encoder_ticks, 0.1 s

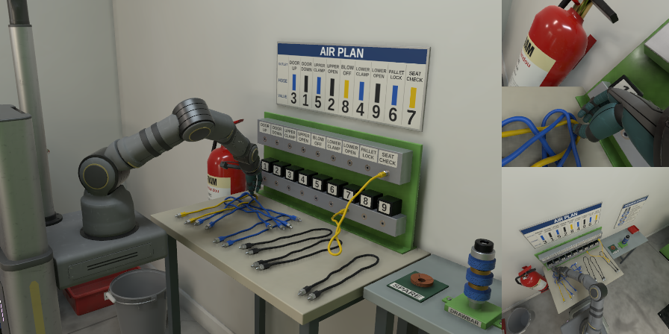R joints 45 56 57 98 -44 13 -6, 590 76 891, 9 15 -98, 86 50 15, 13, tips 13 27 104, 18 52 106, 4 52 105. Torso joints 554. Base. Camera -355 -1158 1426, 58 77 -28, 80 -60 0
2557,2688,2696,3158,1546,2193,1981,13,13,27,104,18,52,106,4,52,105,554,0,0,2048

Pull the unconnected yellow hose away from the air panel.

2547,2704,2684,3151,1542,2183,1976,13,13,27,104,18,52,105,4,52,105,554,0,0,2048
